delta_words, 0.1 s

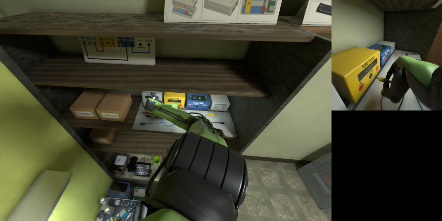R 46 612 618, 11 85 52, 99 -12 -1, 1, tips 18 34 107, 19 55 108, 6 45 64, -10 42 57. Base. Head -63 45. Camera 1610, 0 71 71, 100 0 0

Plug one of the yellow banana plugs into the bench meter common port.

R right 7 down 7 near 9 tipnear 2 cw 6 tipright 1 close 1t500503498i501495497m500500500r500500500 B500500500 E500500
